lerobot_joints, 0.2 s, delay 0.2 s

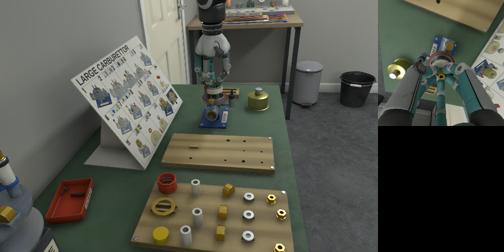R joints 16 40 83 0 57 3, 655 -172 140, 0 0 -100, 94 -33 0, 21, tips 0 -19 146, 18 -6 147, 11 15 147, -11 15 147, -18 -6 147. Torso joints 704. Base. Camera 298 615 492, 44 -74 -51, -88 -47 -7
{"j1.pos": 16.1, "j2.pos": 39.6, "j3.pos": 83.0, "j4.pos": -0.1, "j5.pos": 57.1, "j6.pos": 3.1, "grip.pos": 13, "thumb_x.pos": 0.0, "thumb_y.pos": -18.7, "thumb_z.pos": 146.1, "index_x.pos": 18.3, "index_y.pos": -6.2, "index_z.pos": 146.6, "middle_x.pos": 10.6, "middle_y.pos": 15.2, "middle_z.pos": 146.7, "ring_x.pos": -10.6, "ring_y.pos": 14.9, "ring_z.pos": 146.9, "little_x.pos": -17.8, "little_y.pos": -5.6, "little_z.pos": 146.7, "t1.pos": 703.5, "forward.pos": 0.0, "left.pos": 0.0, "turn_left.pos": 0.0}

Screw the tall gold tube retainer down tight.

{"j1.pos": 16.1, "j2.pos": 39.7, "j3.pos": 83.0, "j4.pos": 0.0, "j5.pos": 57.2, "j6.pos": -45.2, "grip.pos": 13, "thumb_x.pos": 0.0, "thumb_y.pos": -18.8, "thumb_z.pos": 145.8, "index_x.pos": 18.4, "index_y.pos": -6.3, "index_z.pos": 146.6, "middle_x.pos": 10.9, "middle_y.pos": 14.6, "middle_z.pos": 146.9, "ring_x.pos": -10.5, "ring_y.pos": 14.8, "ring_z.pos": 146.9, "little_x.pos": -18.7, "little_y.pos": -5.6, "little_z.pos": 146.2, "t1.pos": 703.5, "forward.pos": 0.1, "left.pos": -0.1, "turn_left.pos": 0.0}
